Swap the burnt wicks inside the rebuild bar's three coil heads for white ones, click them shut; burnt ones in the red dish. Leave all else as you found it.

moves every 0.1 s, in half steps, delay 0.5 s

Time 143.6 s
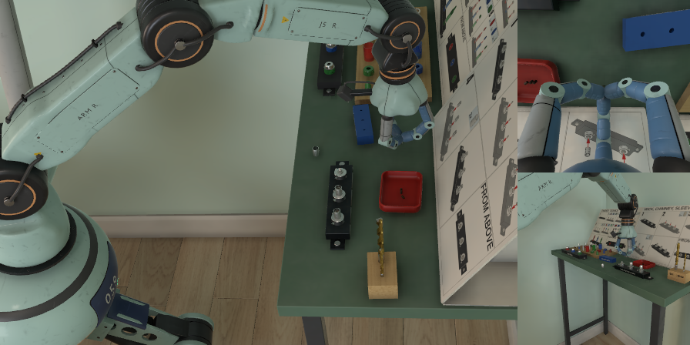C545 R525731493501600500559500581001t500493632i508505633m492504633e443642473

R430502461
R435504464
R449510472
R469514482
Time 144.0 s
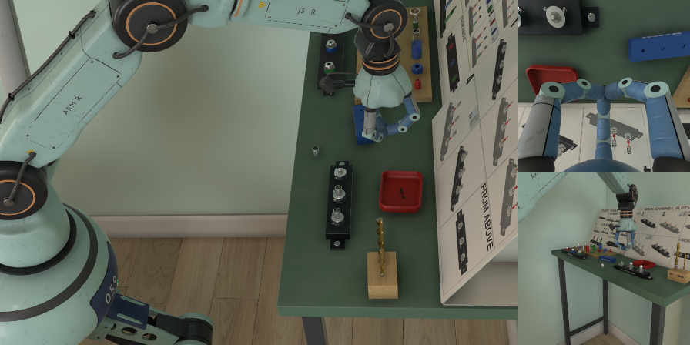C545 R516723489501600500559499581001t500493632i508505633m492504633e436631470

R486514492
R497512498
R500508500
hold
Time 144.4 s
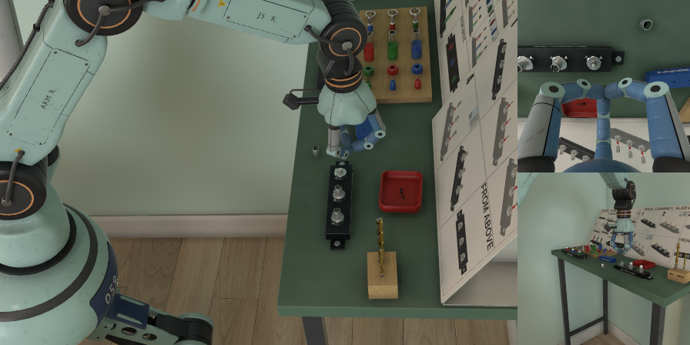C545 R501723480501600500559499581001t500493632i508505633m492504633e425620465

hold
hold
R500502500
R500504500
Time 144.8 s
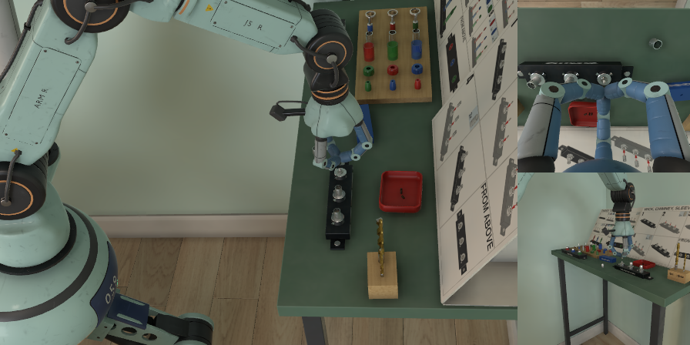C545 R496726478501600500559500581001t500493632i508505633m492504633e423618464

R500508500
R500514500
R500516500
R500514500
R500508500
hold
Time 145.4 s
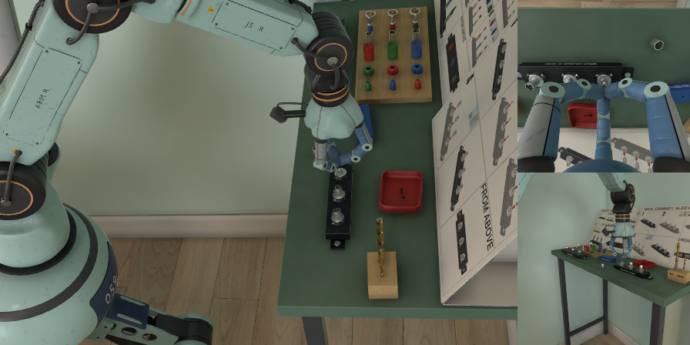C545 R496727478501600500559500581001t500493632i508505633m492504633e423619464

hold
R501502498
hold
hold
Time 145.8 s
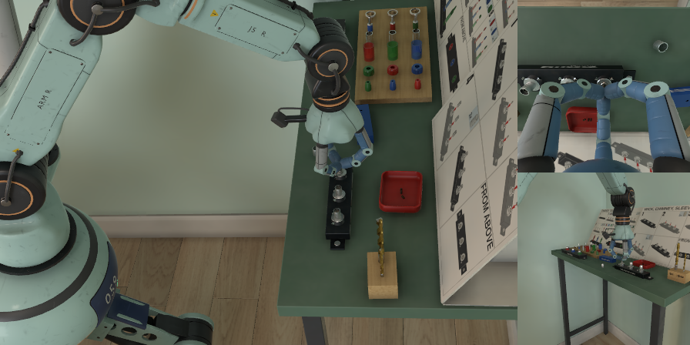C545 R496730478500600500559500581001t500493632i508505633m492504633e424620464

hold
hold
R500504500t500512491i484491486m517492485
R500506500t500516486i478488478m522489477
